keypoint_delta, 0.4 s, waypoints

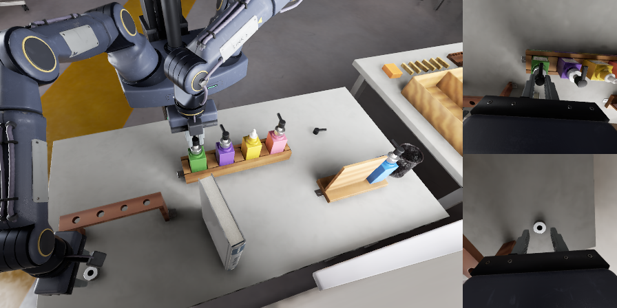R -305 640 96, 0 100 0, 5 0 -100, 44. L -68 535 401, 0 100 1, 96 0 27, 18. Base. Camera 693, 4 83 56, 100 -5 0

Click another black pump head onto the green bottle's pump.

R500500500500500500500500500 L500500500511500503489500497 B500500500
